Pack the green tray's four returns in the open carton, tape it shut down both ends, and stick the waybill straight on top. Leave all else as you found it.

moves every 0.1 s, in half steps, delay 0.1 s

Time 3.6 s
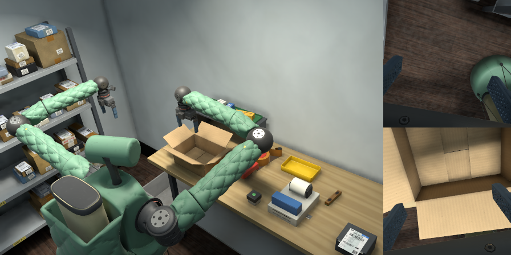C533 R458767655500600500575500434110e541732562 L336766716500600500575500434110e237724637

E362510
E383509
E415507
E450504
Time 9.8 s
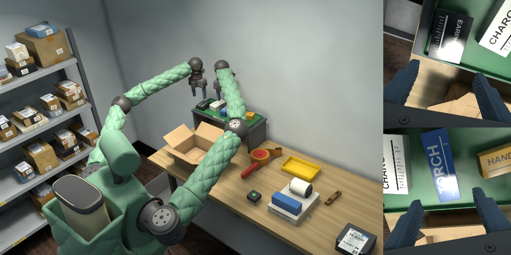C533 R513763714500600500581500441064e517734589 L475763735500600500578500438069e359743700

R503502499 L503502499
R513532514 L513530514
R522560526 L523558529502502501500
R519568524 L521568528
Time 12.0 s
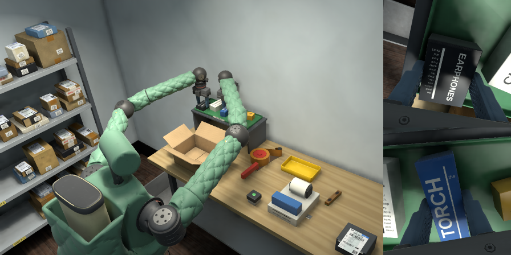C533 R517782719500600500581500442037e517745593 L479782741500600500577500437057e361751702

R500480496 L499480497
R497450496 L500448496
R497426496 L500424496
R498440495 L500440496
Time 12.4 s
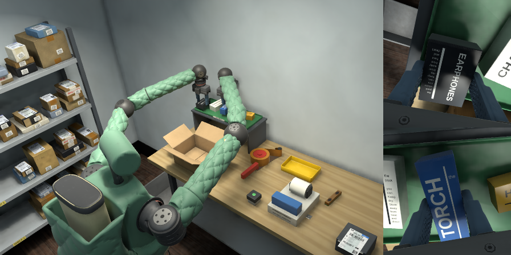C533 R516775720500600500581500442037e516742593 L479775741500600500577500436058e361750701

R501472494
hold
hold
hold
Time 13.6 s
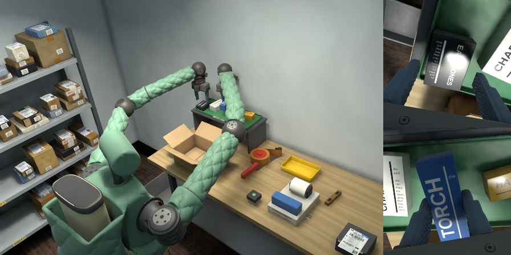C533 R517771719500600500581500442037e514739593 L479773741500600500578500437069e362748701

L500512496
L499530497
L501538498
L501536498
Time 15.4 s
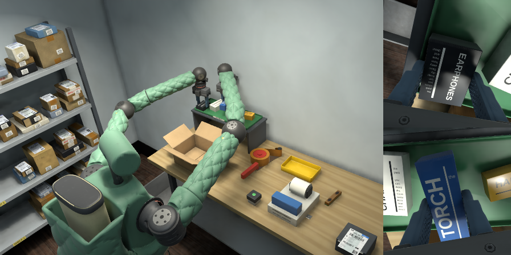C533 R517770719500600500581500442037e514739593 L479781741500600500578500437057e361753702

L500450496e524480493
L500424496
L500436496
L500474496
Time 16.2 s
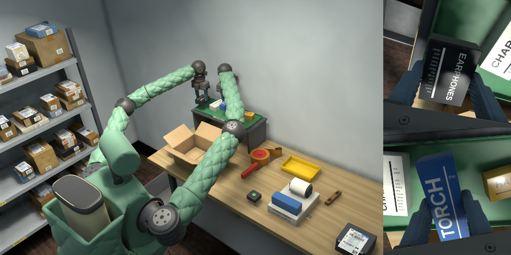C533 R517771719500600500581500442037e514739593 L479770741500600500578500437057e363747701

L499490493
hold
hold
hold
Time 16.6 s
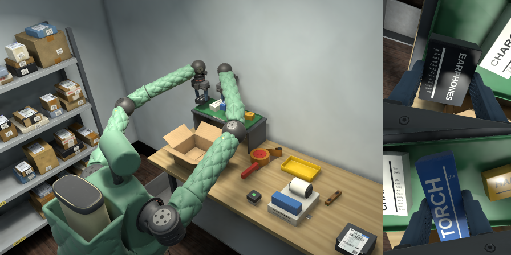C533 R517770719500600500581500442037e514739593 L479770741500600500578500437057e363747701

L496500475500516500500
L489502453500532500500
L486502442500540500500
L488500443500538500500
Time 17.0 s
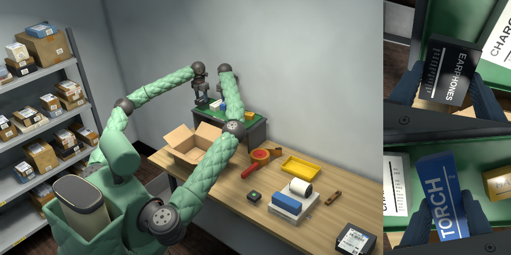C533 R517771719500600500581500442037e514739593 L478771736500600500570500429057e360748701

L490502444500538500500e492510502
L488504443500540500500
L488502443500540500500
L488502443500540500500
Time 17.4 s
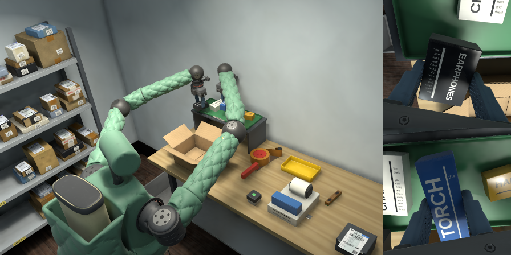C533 R517770719500600500581500442037e514739593 L475772725500600500547500412057e355749702

L488502443500538500500
L488504443500538500500
L488504443499540502500
L490504444499540502500e499510502
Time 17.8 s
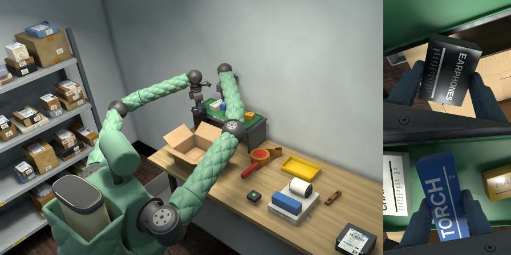C533 R517770719500600500581500442037e514739593 L473773714501600501520501402057e351751703

L488502443500540500500e499508502
L488502443500538500500e496514503
L488504443498538499500e497504501
L488504443497538501500e492486498
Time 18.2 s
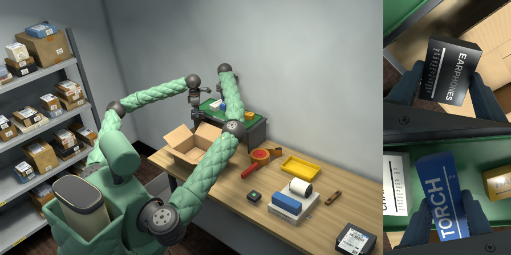C533 R517770719500600500581500442037e514739593 L470775702500600501491501400057e348752703

L488500443500540500500e495484497
L488500443500540500500e500498500
L488504443500538500500
L490508444500538500500
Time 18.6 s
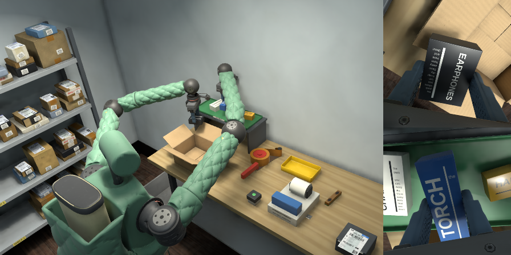C533 R517770719500600500581500442037e514739593 L468776691500600500463500407057e345749702

L489512446500536500500
L488514448500534500500
L487524452500532500500
L487536457499526502500
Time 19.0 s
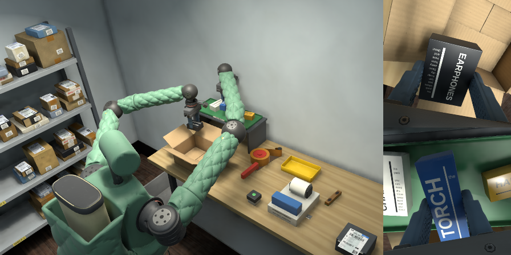C533 R517770719500600500581500442037e514739593 L465779680501600500440501420057e344751703

L486564467499516502500e495534504
L489588478e490546506
L492602489e487554507
L497606494e494558506
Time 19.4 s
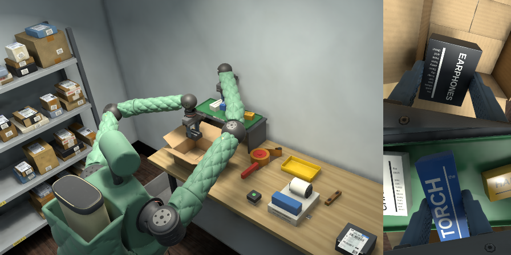C533 R517770719500600500581500442037e514739594 L462792674500600500430500428057e342757704

L498602495e500558504
R499496490500502500500 L500590496500502500500e498550504
R495498463500516500500 L500568496e499536502
R492498432500530500500 L499542497501500498510e504528500
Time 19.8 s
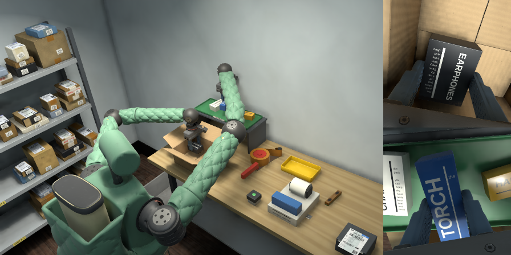C533 R516770719500600500581500441037e514739593 L462814673500600500430500429057e341767705

R491494413502536501500 L502516496501500498508
R488494409501538503500 L500502496500500500500
R487500411499540502500 L499498497
R487500415497540501500 L500490500
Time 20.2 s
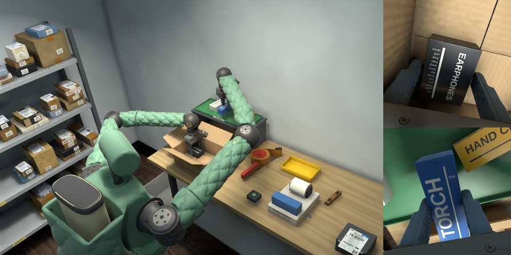C533 R514771703500600501565501424037e530738579 L462820673501600500430500429065e340770705

R485498419499538502500 L500452500
R485498419499538502500 L501410498
R483496418500538500500 L503388499502496501500e513452498
R479498422500538500500 L504390505502490501500
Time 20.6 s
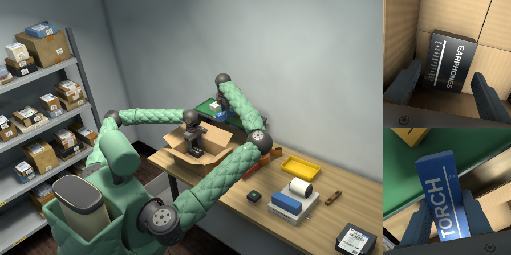C533 R512772687500600500541500409037e541738565 L462811673501600499430500429065e340766704

R475500425500538500500e527500460 L503396520500480500500
R473500433499538502500e523496462 L503408531500470500516
R469500435499540502500 L505416546500464500500
R466502438499538502500 L506426551500462500500
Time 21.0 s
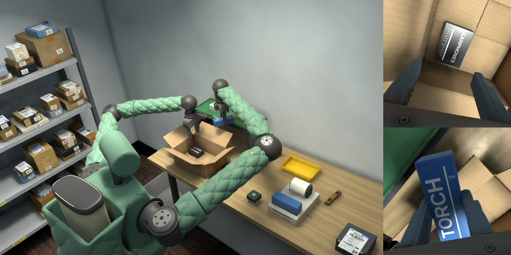C533 R507772672500600501515501401037e548737553 L463790677500600500440500420065e341756704

R462504440500538500500 L507438558500460500500
R460504444500538500500 L509450562502460501500
R455504448500538500500 L509458567502462501500
R452504451499538502500 L510462569500462500500
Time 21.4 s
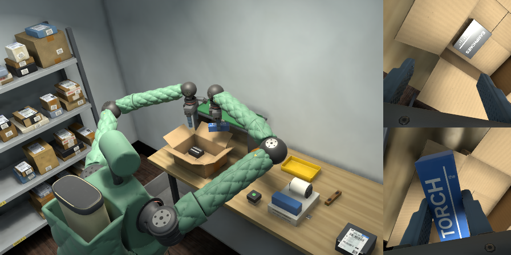C533 R499774660500600501487501401037e552735546 L464777690500600500465500406081e342750703

R448504453499538502500e499492493 L512466570500460500500e520486497
R446506457500538500500e497488496 L515468568502462501500
R445506459500536500500e497492501 L523470563503462499500
R443506458500536500500e497492501 L531472560503460499500
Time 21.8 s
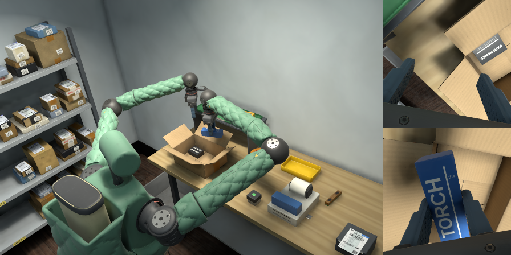C533 R489776651500600500460500408037e552732542 L467771705500600499492499400081e344747702

R447512460499536502500 L538478555500460500500
R450520461499534502500 L547478551500462500500
R456532464500528500500 L555482546503462499500
R463546468500522500500 L559484542503462499500
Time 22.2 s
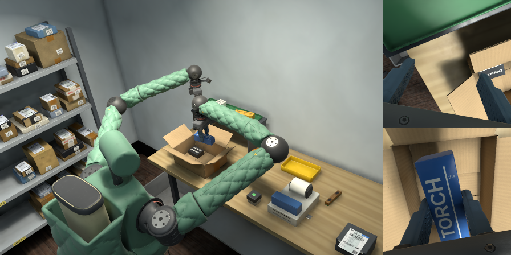C533 R477779643500600500438500422037e552730541 L474766717500600499521499402081e353744701

R472570476500514500500 L565486540503460499500e586490485
R484590484 L569488536502462501500e593488480
R492600489 L570488534500462500500e595490477
R497604494 L567488532501464498500
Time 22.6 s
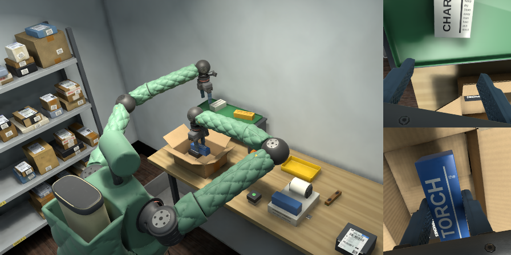C533 R471793638501600500430500429037e553734543 L488764726500600500547500412081e368740698

R499596497e507554515 L540490519503478499500
R499586497
R497560496
R497540496500500500510
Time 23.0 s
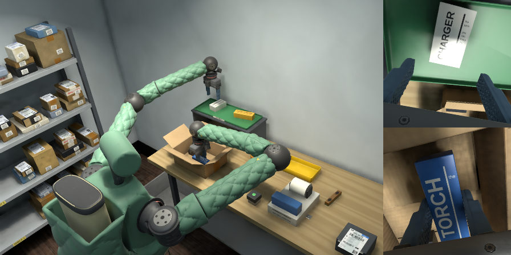C533 R471815638500600500430500429037e554744545 L497763731500600500562500422081e379738695

R499516497502500501508
R501504498
hold
hold
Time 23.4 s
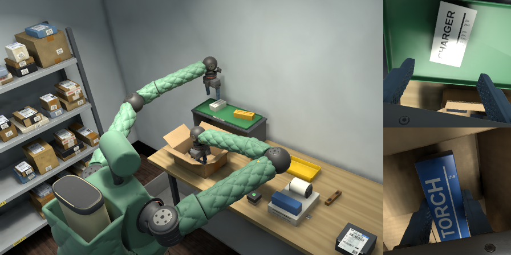C533 R471820637500600500430500429037e555748545 L497763731500600500562500421081e379738695

hold
hold
hold
hold
hold
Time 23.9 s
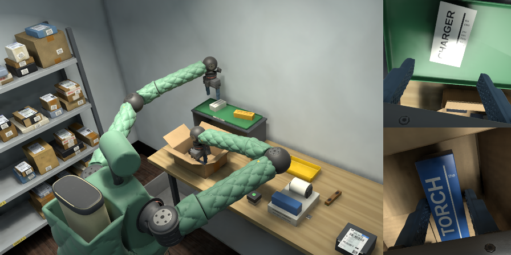C533 R471820638500600500430500429045e555748545 L497763731500600500562500421081e379738695

hold
hold
R496496498
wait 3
R501452498
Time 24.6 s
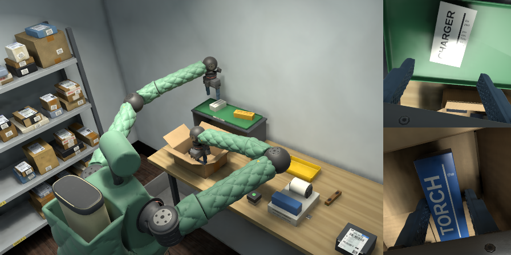C533 R471820638500600500430500429045e555748546 L497763731500600500562500421081e379738695

R501406498
R503382499e492448489
R509388500498498499500e492452489
R522392505498496499500e493460487
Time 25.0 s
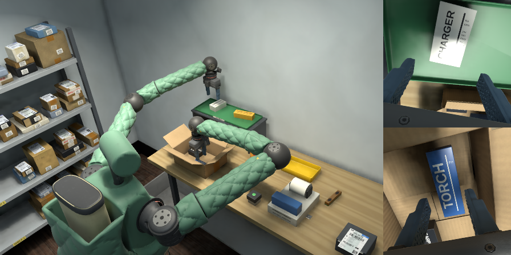C533 R471802638500600500430500429045e554740544 L497762731500600500562500421081e378738695

R536396513500494500521e496470486
R549410522500492500500e499480490
R559424534500492500500e496488498
R571438546500492500500e496498507
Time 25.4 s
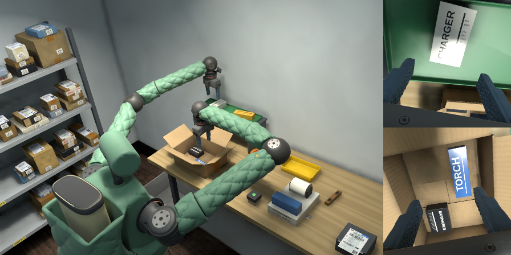C533 R479782642500600500433500425066e553731540 L497763731500600500562500421081e379738695

R578448554500492500500e495504513
R579456559500492500500e493506521
R580460562501494498500e489506528
R577466567501494498500e486508538
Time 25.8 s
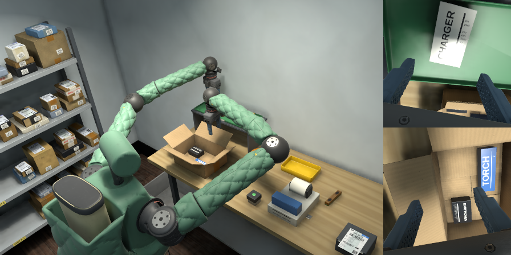C533 R496772654500600499438499422066e552729541 L497763731500600500562500421081e379739695

R573470570501492498500e480510548
R570474577501492498500e474512559
R568478580501494498500e469512565
R562482586503494499500e462510573
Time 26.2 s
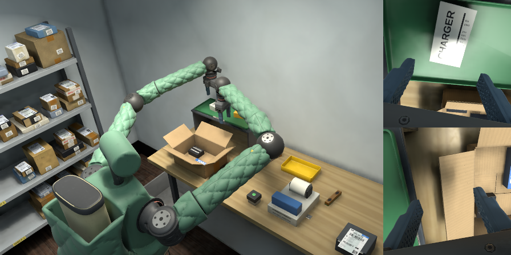C533 R511766670500600499442499419066e548729548 L497763731500600500562500421081e378738695

R560484590503494499500
R556488590501494498500
R556490593501492498500
R557490595501492498500
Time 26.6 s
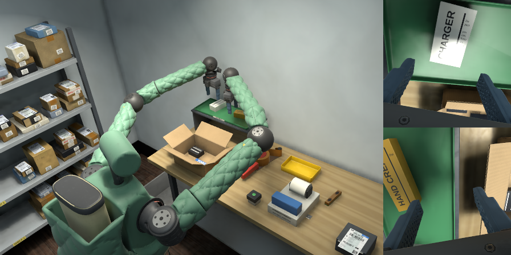C533 R524763689499600499446499416066e540730562 L497763731500600500562500421081e378738695

R552490588501494498500
R532494554
hold
hold
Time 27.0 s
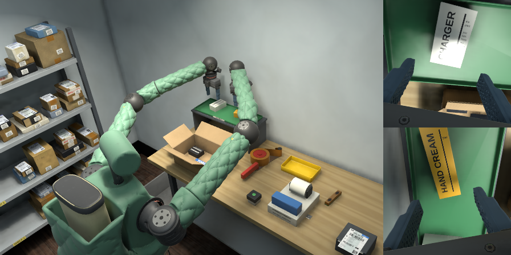C533 R533762704499600499449499414066e527731579 L497763732500600500562500421081e378738695

hold
hold
hold
R498500499 L499500502
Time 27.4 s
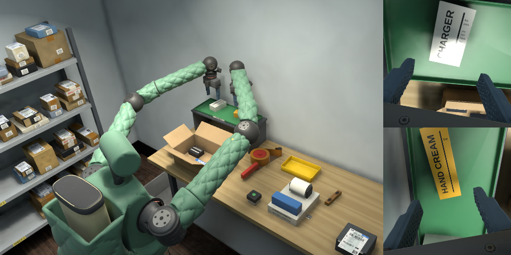C533 R533762704500600500449500414066e527731579 L497763731500600500562500421081e378738695

R498500499 L499500502
hold
hold
R520528481 L519528511
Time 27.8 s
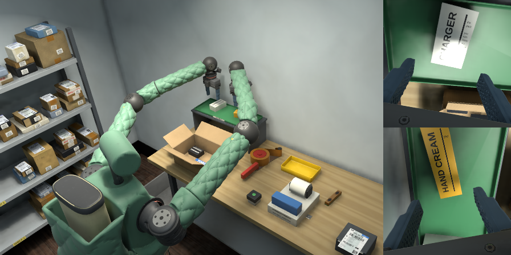C533 R533763704500600500449500414066e527731579 L496763732500600500562500421081e378739695

R538558468 L536558522
R540572472 L537570520
R519556485502500501500 L519556511
R502546492 L501546503e518528501
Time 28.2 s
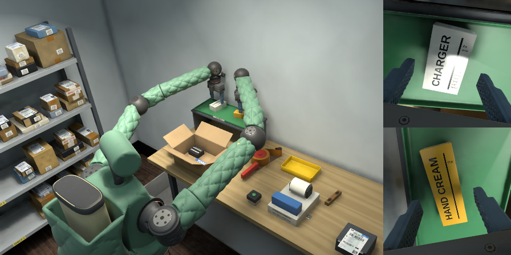C533 R539775700500600500449500414066e533736574 L503775736500600500562500421081e384744695

R497534494 L494536499
R496520495 L498518495
R500508496
hold
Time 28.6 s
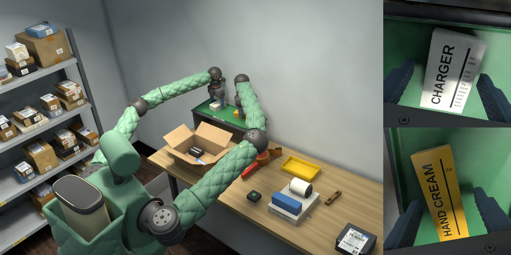C533 R539781700500600500449500414066e536740573 L502782736500600500562500421081e383747696

R502498496500500500467 L501496498500498500467
L499496497
hold
hold
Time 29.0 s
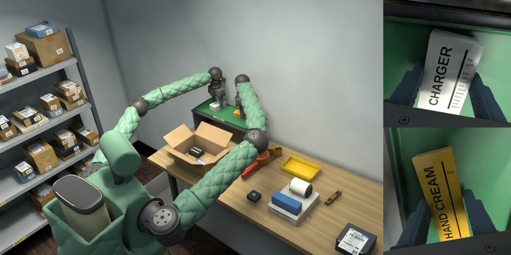C533 R539781700500600500449500414039e536741573 L503782736500600500562500422055e383747696

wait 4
R499496497
R499492497 L499490497
R499482497 L499480497
R499450497 L500450496
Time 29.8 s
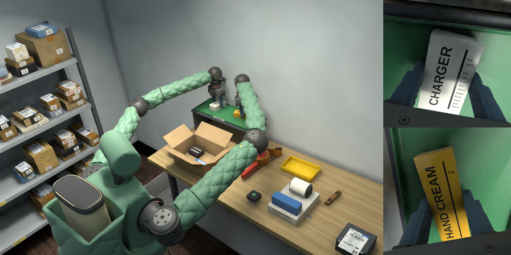C533 R539781700500600500449500414039e536741573 L502781737500600500562500422054e383747696

R500424496 L500424496
R498436495 L500436496
L497474496
R501498498
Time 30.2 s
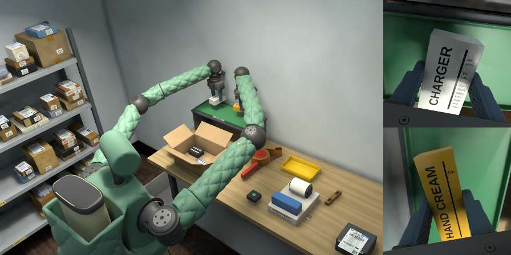C533 R539769699500600500449500414039e534735573 L502770736500600500562500422054e385742694

hold
hold
hold
R499492493 L499490493
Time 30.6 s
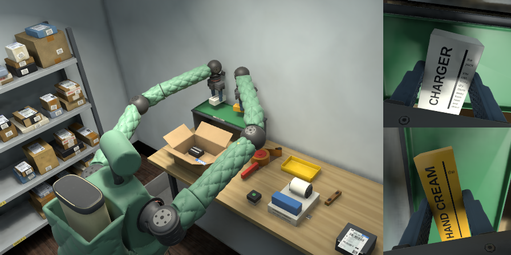C533 R539770700500600500449500414039e533736574 L503771737500600500562500422054e385743694

R500492491 L500490491
hold
L500496496
R499496497
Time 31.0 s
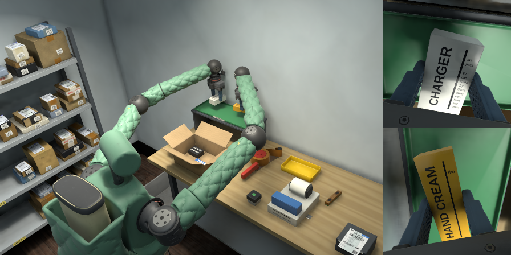C533 R539770699500600500449500414039e534735573 L503770736500600500562500422054e385742694

hold
L498494495500502500500
L486496476500512500500e499506502
L469500449500526500500e471510511
L455502432500534500500e455514516
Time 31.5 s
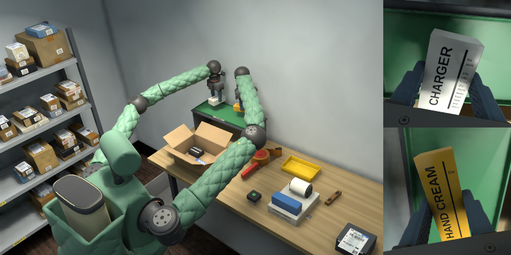C533 R539770699500600500449500414039e534735573 L501770733500600501558500418054e383742695

L453504428498538499500e455520516
L454504429497538501500e458522514
R502498496 L455506428499538502500e464520512
L456504426499538502500e465518510
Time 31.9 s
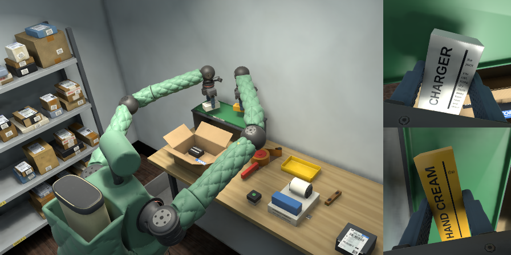C533 R539769699500600500449500414039e534735573 L491772719500600500534500406054e370743699

R500498496 L454502427500540500500e465518510
R481498469500502500500 L454502427498538499500e466518509
R458500436500506500500e536502456 L452504426497540501500e468518505
R444500410500510500500e547498435 L454502425499538502500
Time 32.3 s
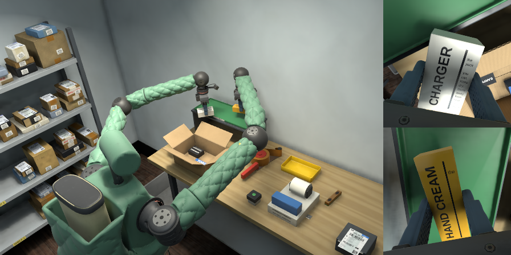C533 R537770695501600500448500415039e535735571 L481774704501600500506500400054e359745701

R438498405499512502500 L456500426500538500500
R433502411499510502500 L455504428500538500500
R430506420499510502500 L453506431499538502500
R424508426499510502500 L454506429499538502500
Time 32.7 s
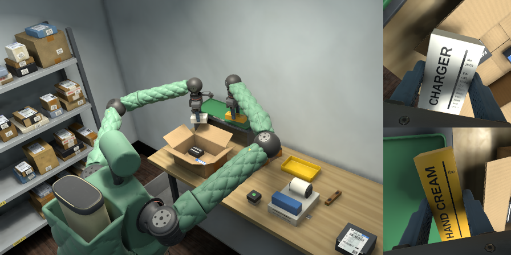C533 R523771677501600500441501419039e546733555 L471775690501600501479501402054e350747702

R419510431499510502500e515502472 L454504429499538502500e478512502
R411512438500510500500 L454504427499540502500e478510502
R407512445500510500500 L454502429498538499500e478512502
R406516451499510502500 L457508433498536499500e480516503
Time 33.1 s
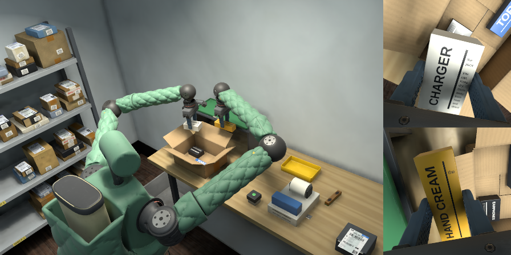C533 R506774664501600501436501424039e550732546 L462776675500600500452500412054e343749702

R407522454499510502500 L459514434499534502500
R420534459499508502500 L462526440499530502500
R435548464499506502500 L466540450500524500500
R455570473 L475564463500514500500
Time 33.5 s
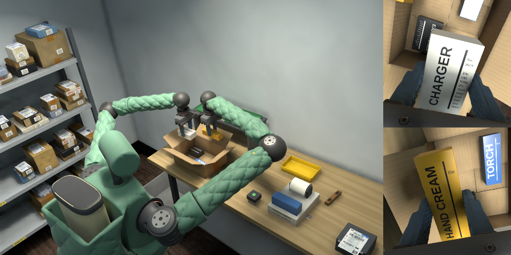C533 R488780655500600500431500428039e550731545 L453781663500600500433500426054e338752703

R474590481 L484586475e488542505
R491602488e509552512 L493600487
R497602494 L498602495
R498598495 L497598496500502500500
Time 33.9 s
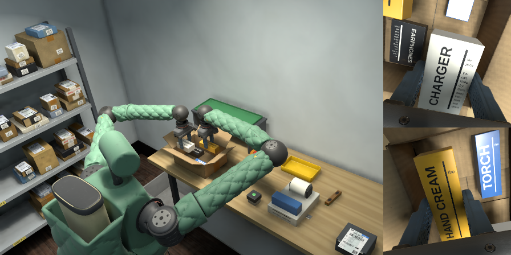C533 R483800652500600500430500429039e552739547 L450800659500600500430500428054e334759704

R500592496 L497590496
R501568498 L499568497
R499548497501500498510 L500548496500500500510
R499524497501500498508 L500524496500500500508
